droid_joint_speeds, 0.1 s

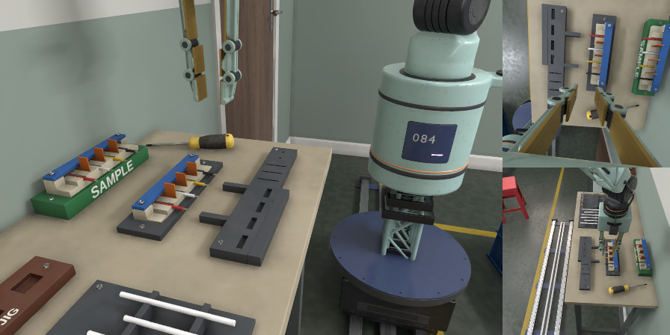R joints 38 29 106 0 43 146, 596 -449 175, 1 -1 -100, -6 -100 1, 40. Torso joints 66. Base. Camera 1170 -202 336, -85 -27 -46, -29 96 -2

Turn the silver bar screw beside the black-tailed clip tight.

[-0.05, -0.10, 0.03, 0.00, 0.06, 0.05, 0.78, 0.000, 0.000, 0.000, 0.00]
